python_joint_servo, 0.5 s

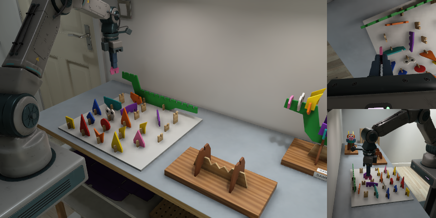R joints -22 44 -8 70 6 66 32, 656 187 204, -1 0 -100, -32 -95 0, 5. Torso joints 519. Base. Camera -261 -702 653, 73 49 -48, 55 -83 -2
arm.servo_j([-0.378, 0.771, -0.131, 1.227, 0.101, 1.155, 0.567])
arm.gripper.move(0.005)
torso.move(0.519)
base.move(0.000, 0.000, 0.000)

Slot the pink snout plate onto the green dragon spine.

arm.servo_j([-0.311, 1.049, -0.068, 0.713, 0.066, 1.382, 0.330])
arm.gripper.move(0.000)
